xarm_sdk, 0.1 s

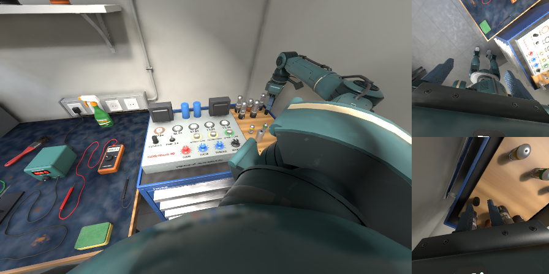R 233 -737 82, 0 0 -100, -10 100 0, 31. L 360 142 490, 0 0 -100, 0 -100 0, 110. Base. Head -49 44. Camera 83 -62 457, 46 -54 -70, -76 -65 0
right.set_servo_cartesian([232.5, -737.1, 82.1, -179.9, 0.2, -174.3])
right.set_gripper_position(240)
left.set_servo_cartesian([359.9, 142.1, 490.3, 179.9, -0.1, 0.1])
left.set_gripper_position(850)
base.move(0.0, 0.0, 0.0)
head.move(-49.4, 44.4)

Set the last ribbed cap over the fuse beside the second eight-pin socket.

right.set_servo_cartesian([237.2, -750.1, 76.1, -179.2, 0.1, -174.3])
left.set_servo_cartesian([359.7, 142.3, 490.3, 180.0, 0.0, 0.1])
base.move(-0.2, 0.0, 0.0)
head.move(-49.3, 44.4)
